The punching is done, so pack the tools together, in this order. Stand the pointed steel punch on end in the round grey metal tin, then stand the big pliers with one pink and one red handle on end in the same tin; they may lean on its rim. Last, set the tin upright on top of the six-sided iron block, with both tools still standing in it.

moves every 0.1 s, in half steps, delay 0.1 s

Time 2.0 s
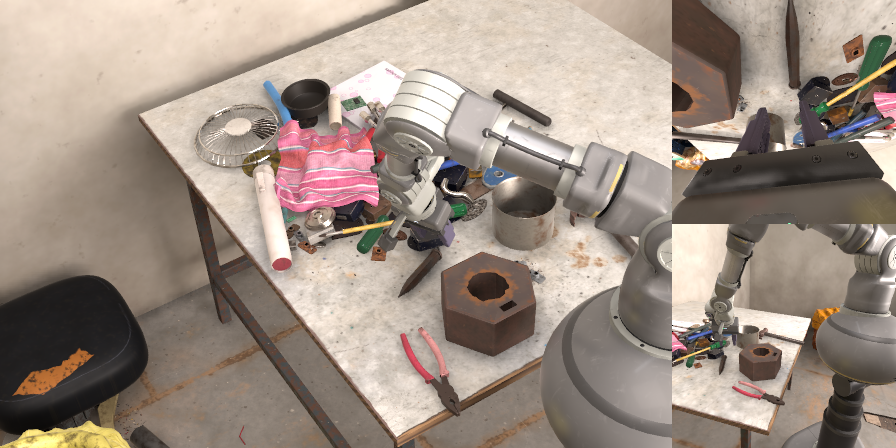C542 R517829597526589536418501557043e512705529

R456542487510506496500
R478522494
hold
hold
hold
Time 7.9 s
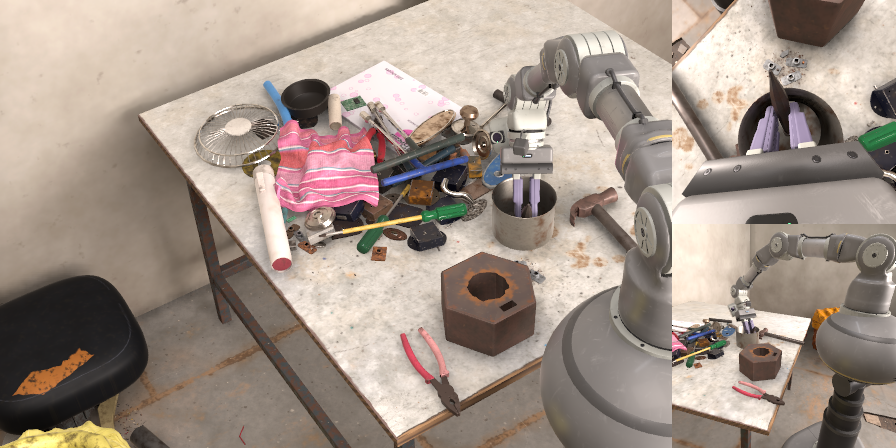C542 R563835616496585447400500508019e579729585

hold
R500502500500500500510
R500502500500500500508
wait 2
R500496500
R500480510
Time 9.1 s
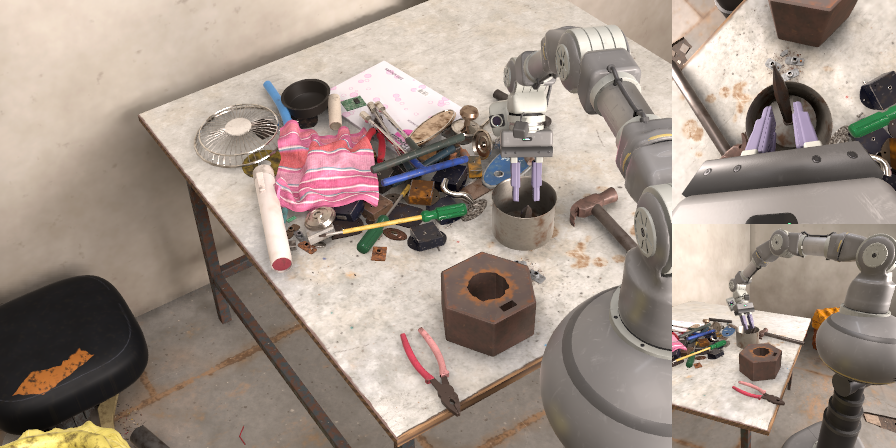C542 R563826621496585448400500508027e579726585

R467444455508492502535
R450452423512492502500
R436454399514490502500
R430456387514490502500
R428460383514488502500
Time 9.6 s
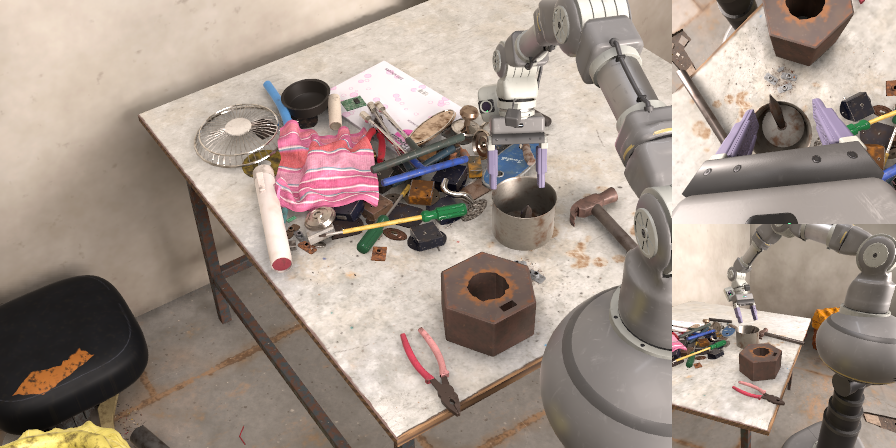C542 R556814612497589454400498503077e576704580

R428462383514488500500
R426464382514488500500
R424464382514488502500
R426466382514490502500
R426466382514490502500
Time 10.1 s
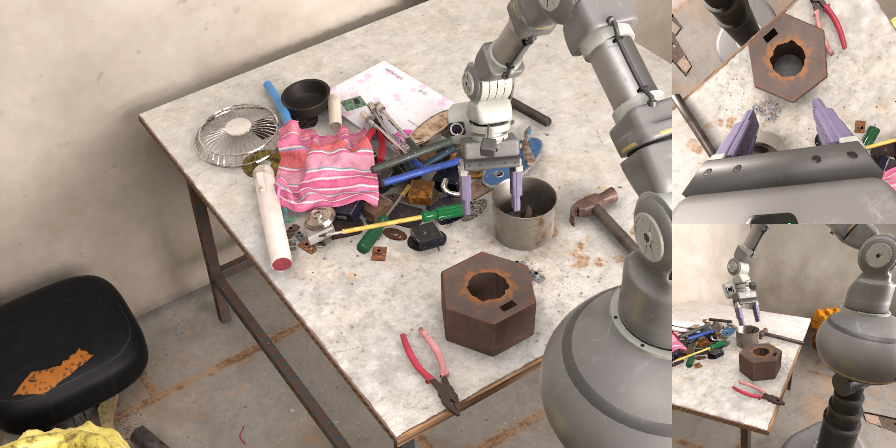C542 R539805586500594465400497493077e565679564

R426470380514488502500
R424478380516488502500
R426492382518486502500
R426510384518486502500
R430536391520484502500
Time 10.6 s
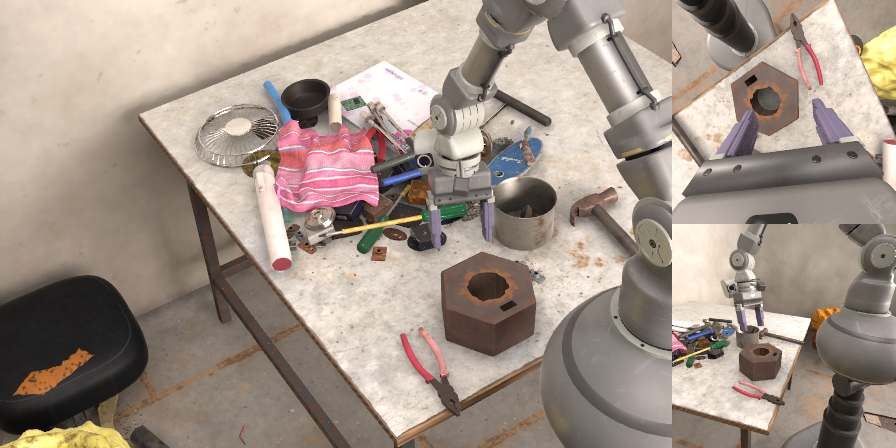C542 R524801561501597476401497484077e553669549

R436564401522484502500
R448592419522482502500
R459612437522484504500
R473626459520484504500
R482628476518486504500
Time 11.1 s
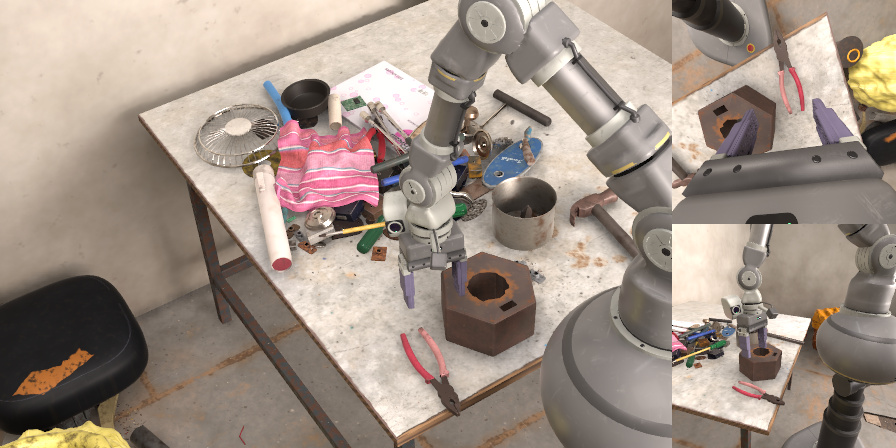C542 R513817543501600491404499472077e532680538

R490614490514490502500
R496590498510492502500
R500554500
R502526500504498502500
R500506500
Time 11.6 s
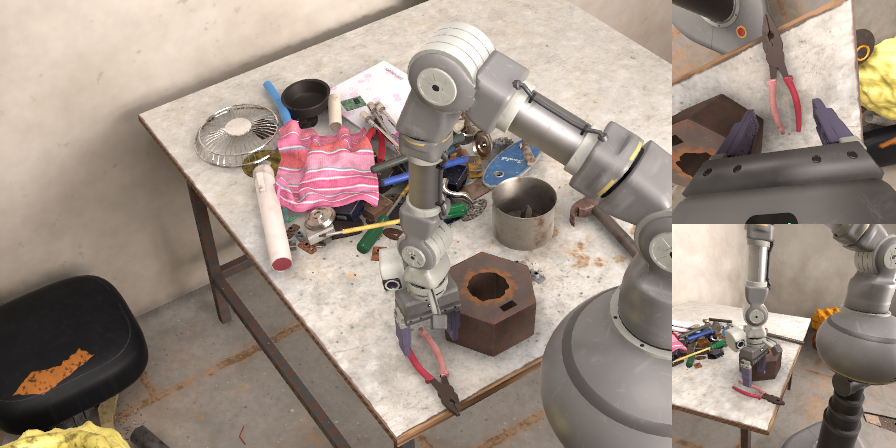C542 R511837541500600499406500466077e521694536

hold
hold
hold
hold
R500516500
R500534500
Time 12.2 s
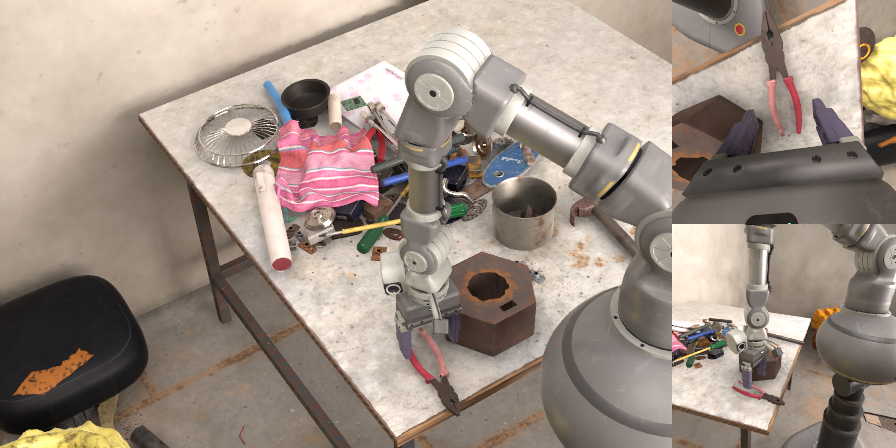C542 R511838541500600500406500466077e520695536

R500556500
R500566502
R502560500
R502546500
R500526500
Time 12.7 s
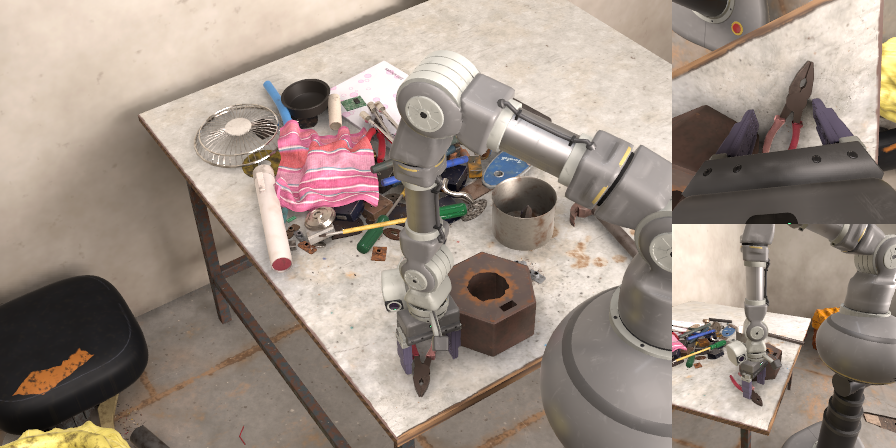C542 R511849541500600500406500466077e517705538

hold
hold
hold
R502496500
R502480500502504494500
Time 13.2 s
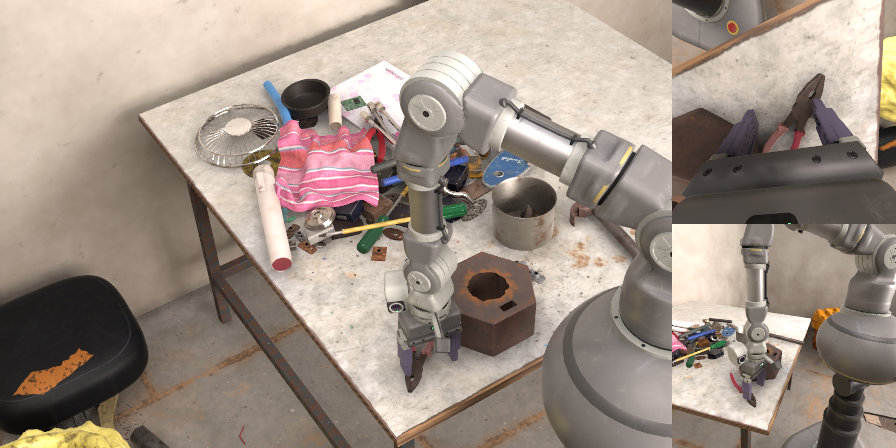C542 R511849541497600499406497466077e518706540

R498472506502514494500
R492472512500528496500
R488482518500540498500
R486492522500546498500
R486498522500548498500
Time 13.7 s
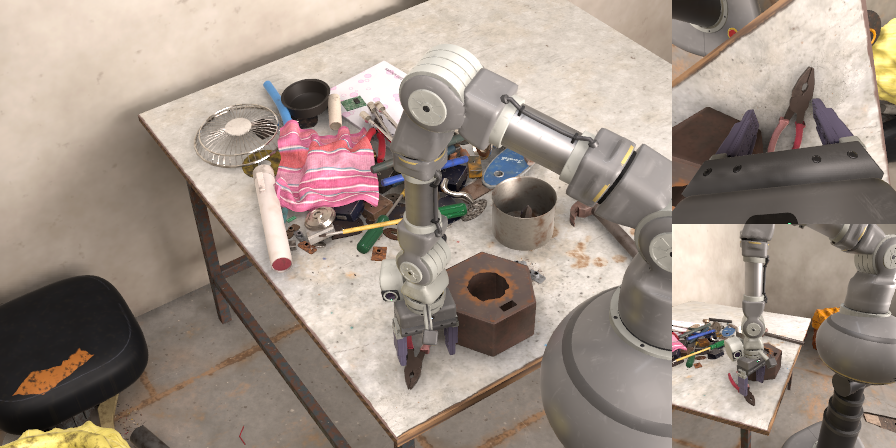C542 R509845543500600500402500482077e518703538

R486500522500550500500
R486500524500550500500
R486504522500548500500
R488518516500536500500
R490532510500524500500
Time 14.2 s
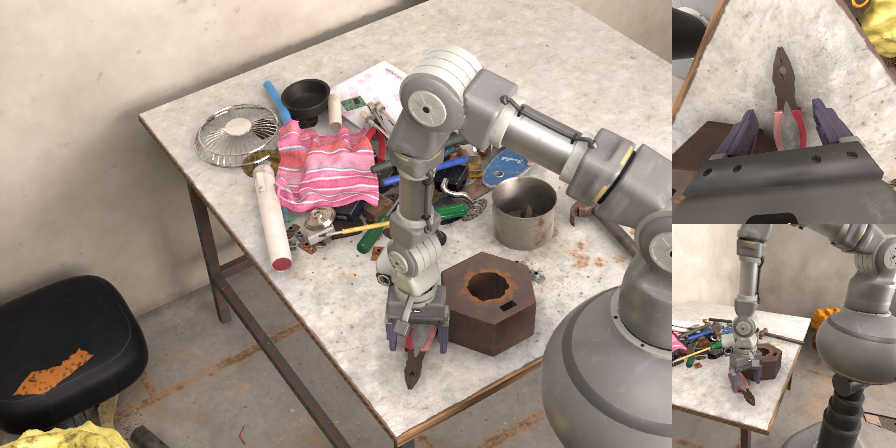C542 R506846548500600500401500517077e518703539

R484532510
R474524509
R464512511
R462504511
R462500513
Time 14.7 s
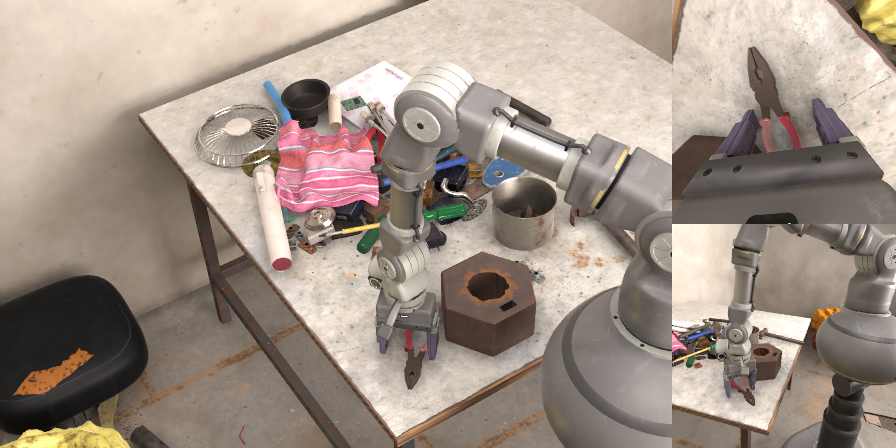C542 R501851550500600499403500524077e516709539

R466498513
R484500520
R507502528
R525502535
R531502535
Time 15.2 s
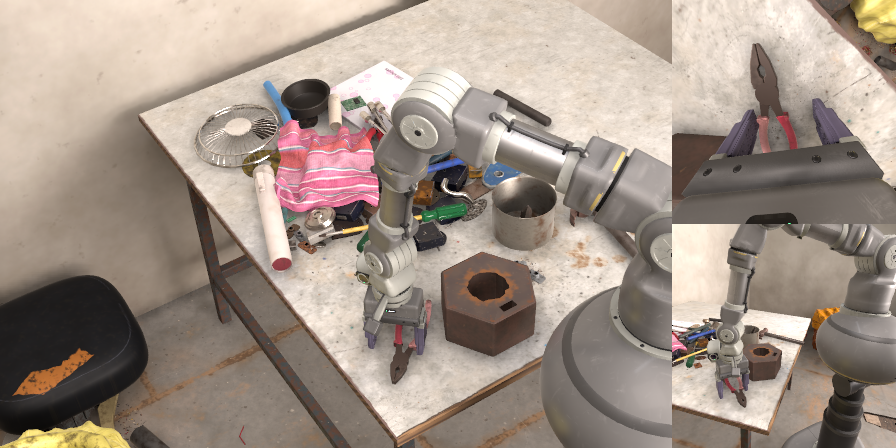C542 R498851555500600500403500524077e516711539

R524500522
R514500512
hold
hold
hold
R504500506500502500500
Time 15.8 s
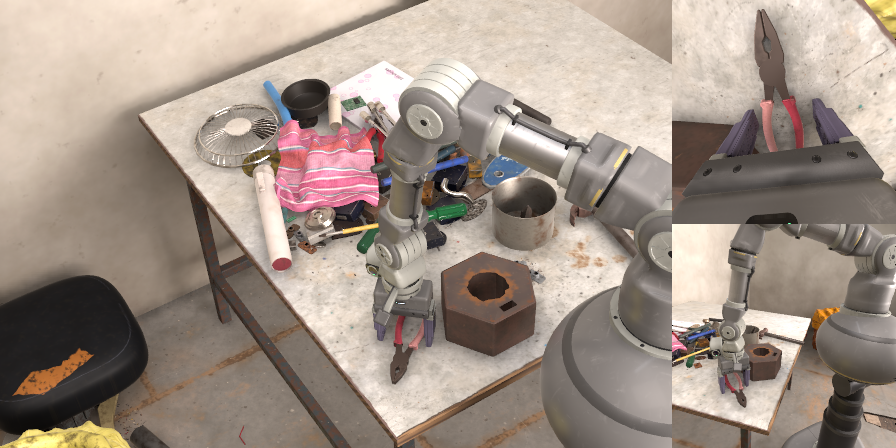C542 R501851558500600500403500524077e518711542

R506498510
R510498516500504500500
R510498516500504500500
R508500512
hold
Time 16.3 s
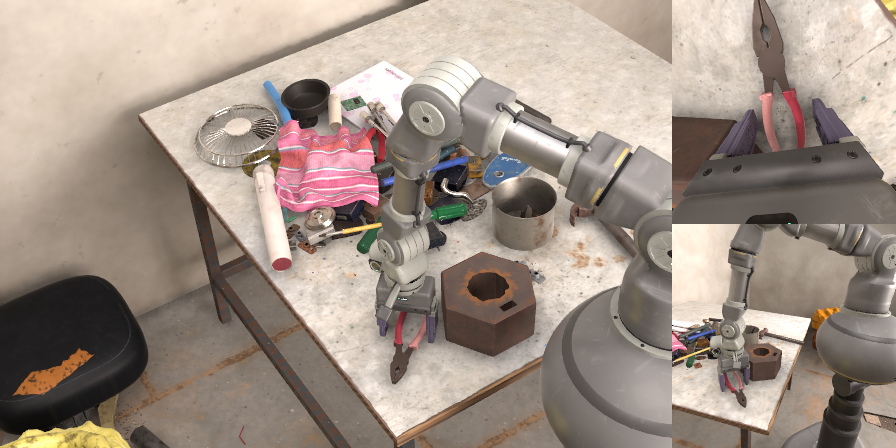C542 R503851560500600500403500526077e519711544

hold
R500500500502500500492
hold
hold
hold
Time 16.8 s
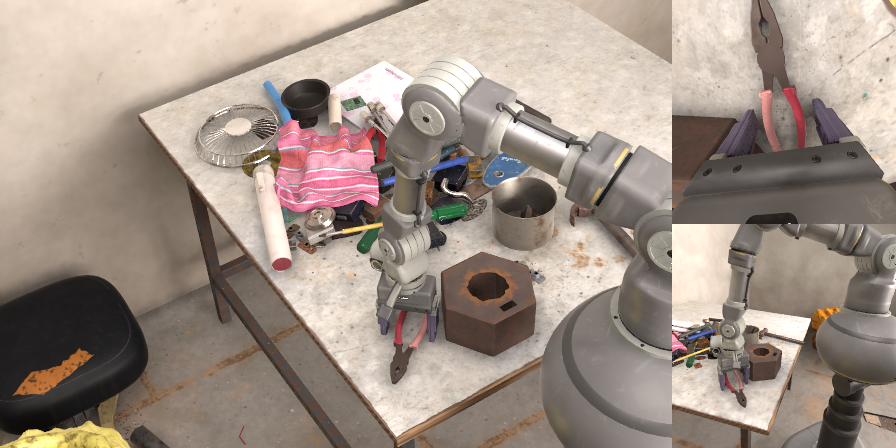C542 R503851561500600500404500526071e519711544

R500498500500500500492
hold
R500498500500500500492
hold
R500500500500500500492
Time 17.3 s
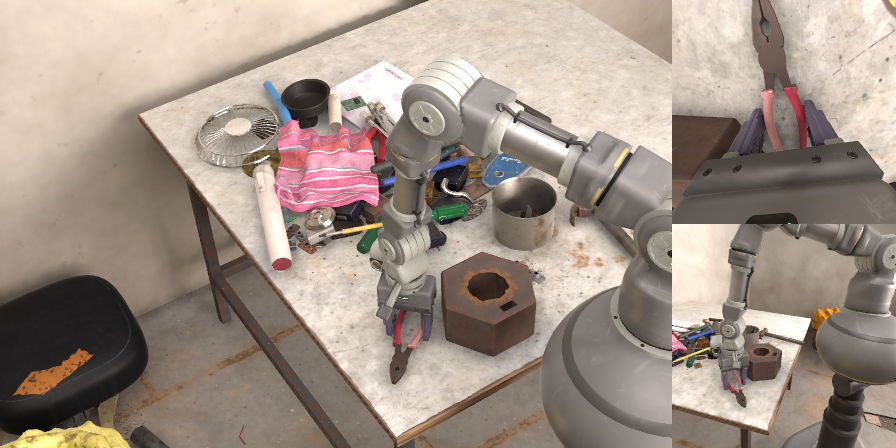C542 R503851561500600500404500526056e519711544

hold
R500498500
R500486498
R500468494
R496440486
R494416480
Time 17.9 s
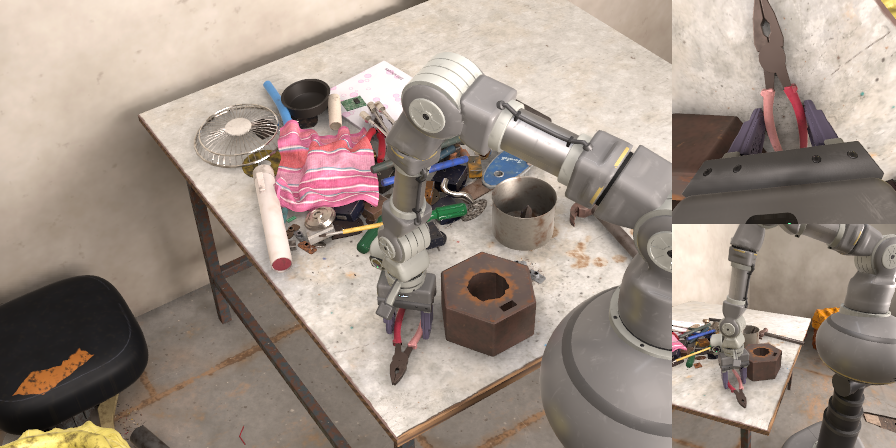C542 R503848560500600500404500526056e519709544

R494396476
R498386476498498500500
R504384484498494500500
R508390494498492500500
R510410502500492500500
